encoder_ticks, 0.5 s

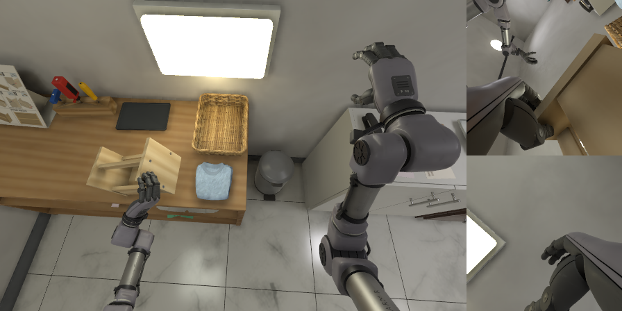R joints 23 9 131 6 -68 0, 581 -294 1322, 74 -4 -67, 67 9 73, 78, tips 15 1 125, 25 93 125, 5 94 125, -15 94 122, -38 93 108. L joints -13 12 71 -20 71 -47, 441 293 1016, 94 9 32, 5 91 -41, 8, tips 15 -35 124, 21 -58 125, 5 -59 125, -12 -59 122, -30 -58 109. Torso joints 592. Base. Head 0 66. Camera 219 0 1682, 41 0 -91, 0 -100 0
2306,2145,3535,2113,1269,2048,78,15,1,125,25,93,125,5,94,125,-15,94,122,-38,93,108,1904,2188,2857,1817,2854,1512,8,15,-35,124,21,-58,125,5,-59,125,-12,-59,122,-30,-58,109,592,0,0,2048,2048,2798

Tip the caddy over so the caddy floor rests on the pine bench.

2306,2143,3534,2112,1269,2047,78,14,1,125,25,93,125,5,94,125,-15,94,122,-38,93,107,1954,2127,2691,1630,2882,1311,0,22,-79,97,20,-35,114,5,-44,118,-11,-53,120,-32,-54,108,592,0,0,2048,2047,2798
